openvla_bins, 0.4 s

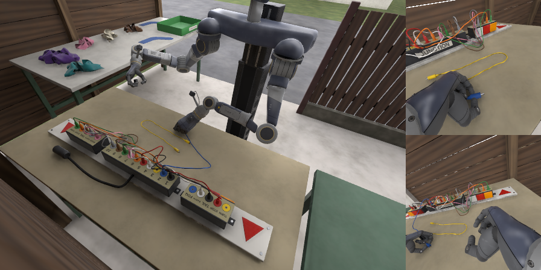R -353 -277 1061, 56 83 2, -68 48 -55, 11, tips 18 28 106, 18 65 108, 7 43 75, -10 41 66, -22 39 59. L -127 -36 1041, -37 40 84, 71 -46 53, 1, tips 18 -34 106, 19 -57 108, 7 -44 67, -10 -40 59, -21 -40 54. Base. Camera 1482, 6 -72 -70

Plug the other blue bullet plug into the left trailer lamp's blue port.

128 128 128 128 128 128 30 128 128 128 128 128 128 128 128 128 128 128 128 128 128 128 131 103 100 122 135 127 0 128 130 129 127 127 128 128 127 126 128 127 127 128 127 127 128 128 128
